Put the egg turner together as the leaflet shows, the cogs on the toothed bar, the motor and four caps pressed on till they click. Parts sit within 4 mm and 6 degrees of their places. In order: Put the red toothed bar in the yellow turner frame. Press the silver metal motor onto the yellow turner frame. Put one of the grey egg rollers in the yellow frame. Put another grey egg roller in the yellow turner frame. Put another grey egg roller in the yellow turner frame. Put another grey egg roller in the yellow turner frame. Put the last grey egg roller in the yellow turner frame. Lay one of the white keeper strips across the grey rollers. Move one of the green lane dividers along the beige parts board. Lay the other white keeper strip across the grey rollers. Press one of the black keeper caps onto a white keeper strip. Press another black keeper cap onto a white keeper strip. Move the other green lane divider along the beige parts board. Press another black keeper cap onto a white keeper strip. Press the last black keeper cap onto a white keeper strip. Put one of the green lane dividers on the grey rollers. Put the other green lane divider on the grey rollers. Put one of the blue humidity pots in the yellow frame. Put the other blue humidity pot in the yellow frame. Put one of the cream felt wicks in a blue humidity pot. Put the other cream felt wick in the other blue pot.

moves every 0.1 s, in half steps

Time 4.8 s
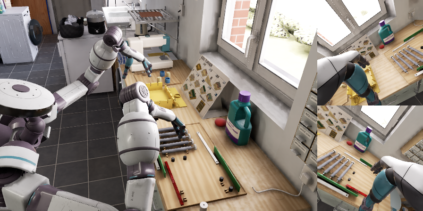C531 R506669471500600500597500524119t521487652i530630654m506630655e482681370 L471654588499600500403499476119t521514652i530370654m506370654e388686625

hold
R500496500 L500496500
R500488500e500494504 L500488500e498490499
R498478499e498484503 L498478499e498480499
R497468501e496472502 L497468501e497470498
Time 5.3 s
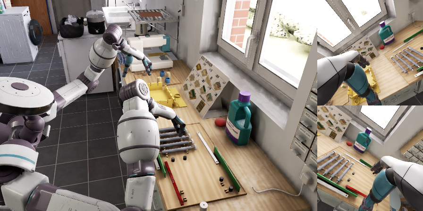C531 R506666471500600501597500524119t521487652i530630654m506630655e482679371 L471650588499600500403499477119t521514652i530370654m506370654e388684625

R497460501e495464504 L497460501e498464496
R500448500e495456504 L498450499e500454496
R500446500e497456505 L498446499501500498500e503454495
R500456500e495462504 L500454500e502460497
R500458500501500498500e494462501 L500456500e500460496
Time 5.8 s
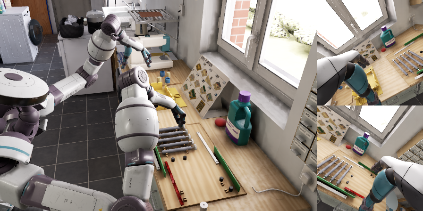C531 R506653471500600501597500524119t521487652i530630654m506630655e481669372 L471638588500600500403500477119t521514652i530370654m506370654e388673624

R500462500e494464498 L500462500e498460496
R498458499e494460501 L501458498e498458496
R498456499e495458504 L500456500e498458496
R500452500e495456504 L500454500e498456496
R500454500e495456504 L500454500e498454496
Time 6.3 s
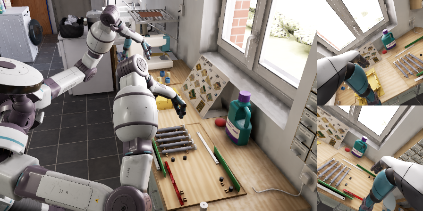C531 R505642471501600501597499524119t521487652i530630654m506630655e480658372 L471626588500600500403500477119t521514652i530370654m506370654e388662623

R500452500e495456504 L500452500e499454497
R500458500e496460502 L498458499e498460496
R500460500e495464504 L498460499e498464496
R500458500e493460503 L500456500e498460496
R500452500e493458503 L499452502e498456496
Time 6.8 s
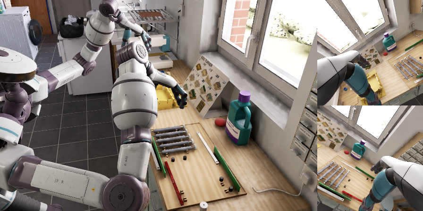C531 R505630471501600501597499524119t521487652i530630654m506630655e478648373 L471615587500600500403500477119t521514652i530370654m506370654e388651622

R498456499e493460503 L499456502e495458497
R498458499e492462505 L498458499e496460495
R500454500e491460503 L501454498e496456495
R500452500e491456503 L501452498e494454494
R500458500498500499500e489458502 L500458500e492456495
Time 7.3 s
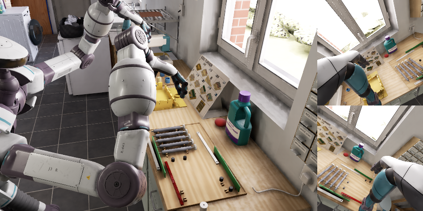C531 R505618471501600501597499524119t521487652i530630654m506630655e476637374 L470603587500600500403500477119t521514652i530370654m506370654e387639620

R500460500e487462501 L498460499e490460493
R500456500e484460502 L500456500e490456493
R500458500e482462502 L502458501e488456492
R502472501e479468499 L502470501e483462494
R503484502e481480500 L503482499e483472494
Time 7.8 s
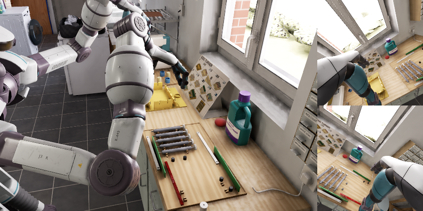C531 R506609471501600500597499524119t521487652i530630654m506630655e472627375 L470593587500600500403500477119t521514652i530370654m506370654e384628618

R503496502501500503500e488498504 L504496500e492488495
R503506502e497510508 L506504502499500502500e502502494
Re501510506
L502498501
hold
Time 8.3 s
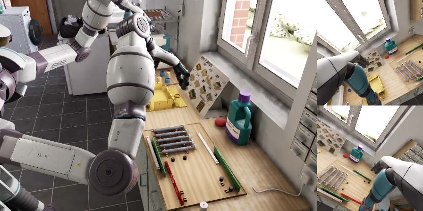C531 R506610471500600501597500524119t521487652i530630654m506630655e471628376 L472594588499600500403499477119t521514652i530370654m506370654e384627617

hold
R497496498 L497484498e499486502
L500480496e498474503
L510494478500498500500e491470506
L519518455e485472509
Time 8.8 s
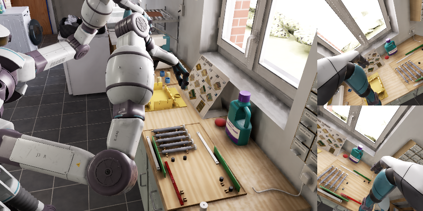C531 R506609471500600501597500524119t521487652i530630654m506630655e471628376 L473593585499600500403499476119t521514652i530370654m506370654e383623618

L526538434501498498500e482468510
L531550422501496498500e482466510
L533558416498496499500e492468505
L533560416498496499500e513486494
L534562417498496499500e534510484
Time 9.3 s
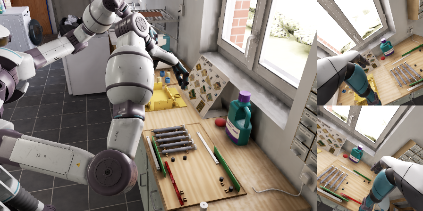C531 R506609471500600501597500524119t521487652i530630654m506630655e471628376 L480607565499600501404499473119t521514652i530370654m506370654e382615619

L535562416498496499500e547522475
L535560416498496499500e551524473
L534560417499496497500e550522470
L533560416501496498500
L533558416500496500500
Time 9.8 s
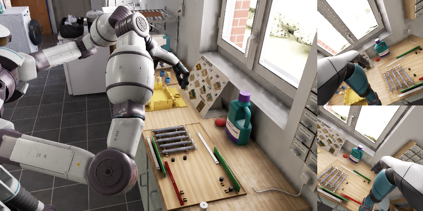C531 R506609471500600501597500524119t521487652i530630654m506630655e471627376 L490622543500600500405500469119t521514652i530370654m506370654e395621611

L533560416500496500500
L534560417498496499500
L534560417498496499500
L534560417500496500500e555522452
L534560417501496498500e554520449
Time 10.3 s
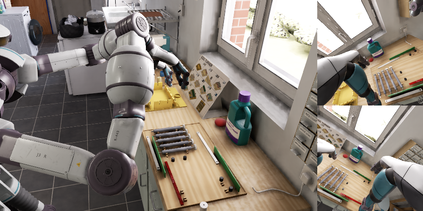C531 R506609471500600501597500524119t521487652i530630654m506630655e471627376 L499639522499600500406499465119t521514652i530370654m506370654e410628600

L533558419501496498500e550522449
L527556429
L521550445498498499500
L512540470
L505528489
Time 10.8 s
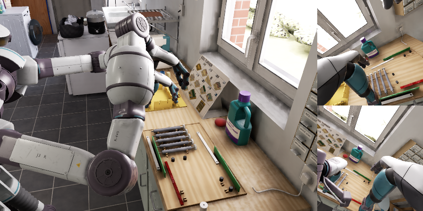C531 R506609471500600501597500524119t521487652i530630654m506630655e471627376 L505651508499600500407499463119t521514652i530370654m506370654e420634589

L500512500
hold
L498500499
hold
hold
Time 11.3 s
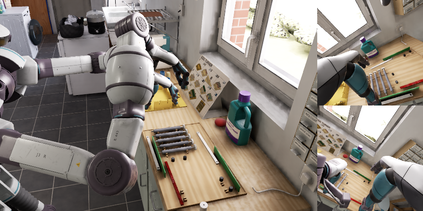C531 R506609471500600501597500524119t521487652i530630654m506630655e471627376 L504652508500600500407500463119t521514652i530370654m506370654e419635589

hold
hold
B500503498
B500509494
B500516488
B500523484
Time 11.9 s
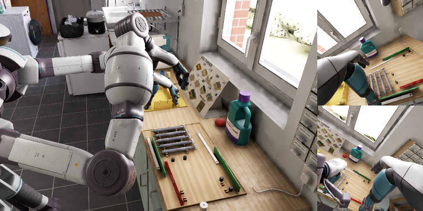C531 R506609470500600501598500522119t521487652i530630654m506630655e468627376 L504652507500600500406500465119t521514652i530370654m506370654e421635591

B499528480
B499532478
B500534476
B500536475
B500536474
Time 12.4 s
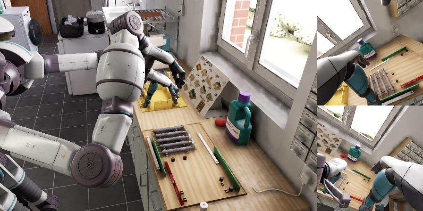C531 R502609473500600501599500514119t521487652i530630654m506630655e458627382 L504652510500600500404500472119t521514652i530370654m506370654e428635599

B500535475
B500532477
B500528479
B499524483
B499518487
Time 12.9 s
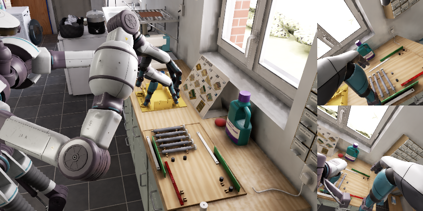C531 R500609476500600501600500506119t521487652i530630654m506630655e448627388 L504652512500600499402500480119t521514652i530370654m506370654e435635607

B500511492
hold
hold
hold
hold
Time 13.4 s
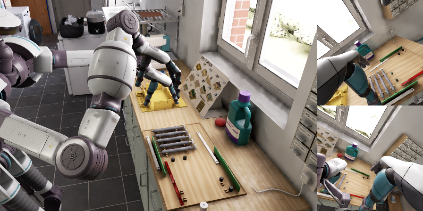C531 R499609475500600501600500505119t521487652i530630654m506630655e446627389 L505653512500600500402500481119t521514652i530370654m506370654e437635608

hold
hold
hold
hold
hold
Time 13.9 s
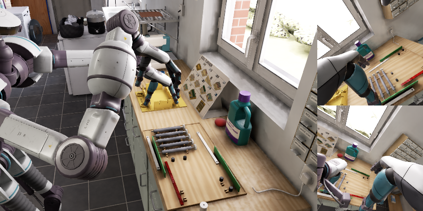C531 R499609476500600501600500505119t521487652i530630654m506630655e446627389 L505652512500600500402500481119t521514652i530370654m506370654e437635608

L501500498
hold
L499494502
L499486502
L500468500
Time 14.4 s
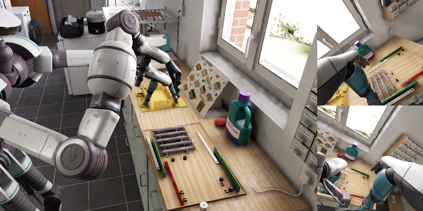C531 R499609476500600501600500505119t521487652i530630654m506630655e446627389 L505651512500600500402500481119t521514652i530370654m506370654e437635608

L500446500e508464495
L498422499e509426501
L498406499e506396506
L500398500e503394502
L499394502e498394499
